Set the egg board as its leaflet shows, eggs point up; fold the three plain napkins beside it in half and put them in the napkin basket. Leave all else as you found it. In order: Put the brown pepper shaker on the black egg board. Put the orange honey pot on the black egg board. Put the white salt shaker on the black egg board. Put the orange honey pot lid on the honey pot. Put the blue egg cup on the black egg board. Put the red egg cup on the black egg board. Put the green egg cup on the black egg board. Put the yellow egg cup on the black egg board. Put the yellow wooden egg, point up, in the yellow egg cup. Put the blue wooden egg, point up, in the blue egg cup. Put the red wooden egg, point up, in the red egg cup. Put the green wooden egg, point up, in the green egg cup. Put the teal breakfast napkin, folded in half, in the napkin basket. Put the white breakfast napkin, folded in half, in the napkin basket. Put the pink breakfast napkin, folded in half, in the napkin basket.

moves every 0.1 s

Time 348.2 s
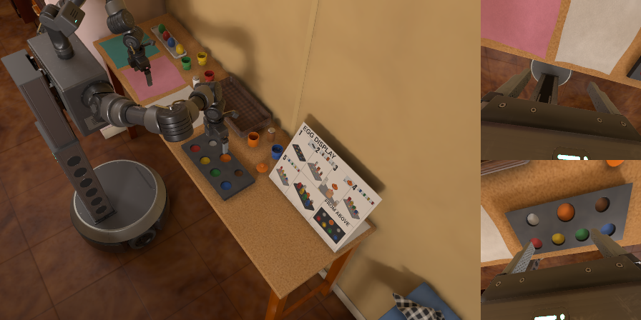C555 R476840510500600500561500421110e449748460 L391822588500600500561500421110e361718634

hold
R502500501
R506500503500500500493
R514499507
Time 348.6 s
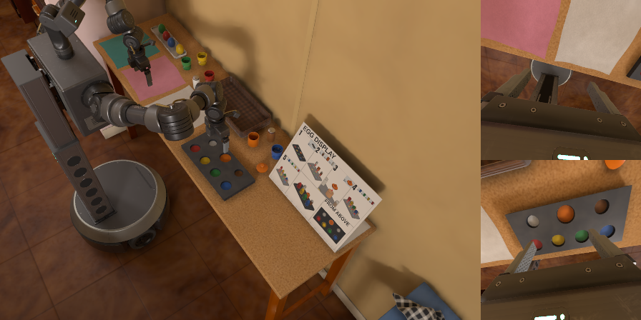C555 R477840511500600500561500421103e449748461 L391822588500600500561500421110e361718634

R523499511500500500493
R531499514
R535500516500500500493
R538499517
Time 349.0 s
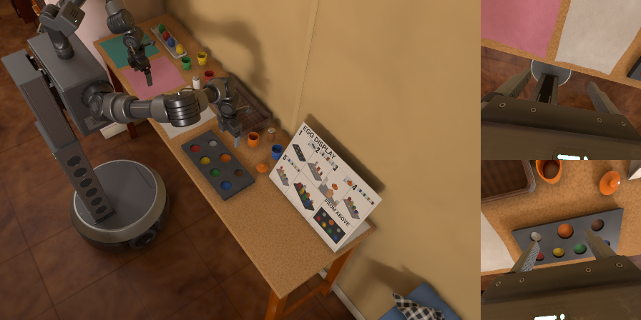C555 R491839517499600500561500421089e454745472 L391822588500600500561500421110e361718634

R539499517500500499493
R539499517
R539499517500500499495
R537499516
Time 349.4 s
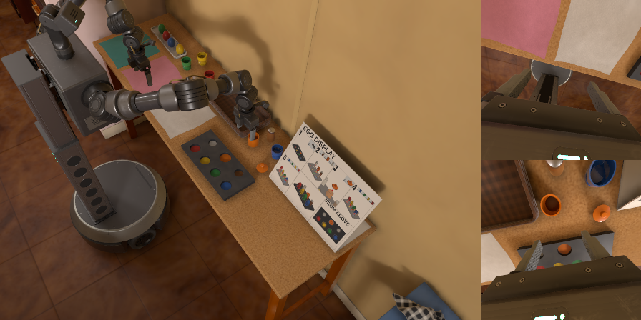C555 R508839525500600500561500421077e460745488 L391822588500600500561500421110e361718634

R534499515500500500496
R529499513
R524500511
R517500507
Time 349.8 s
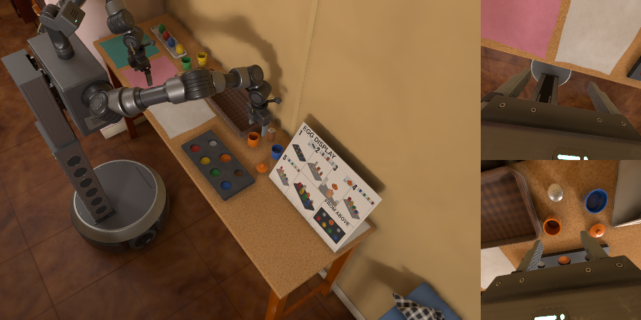C555 R519839530499600500561500421073e463749503 L391822588500600500561500421110e361718634

R510499504
R505499502
R502500501500500499500
R500500500
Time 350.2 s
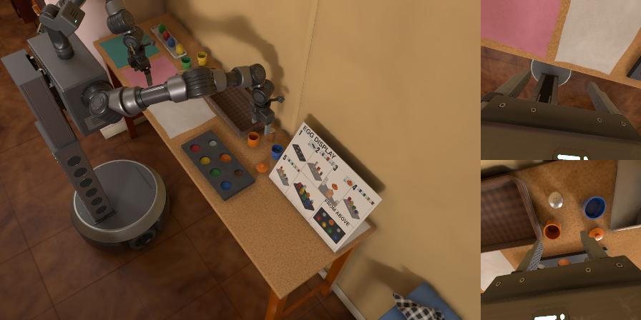C555 R521839531500600500561500421073e464750506 L391822588500600500561500421110e361718634

hold
hold
hold
R501501500501501499500
R502502501501502498497
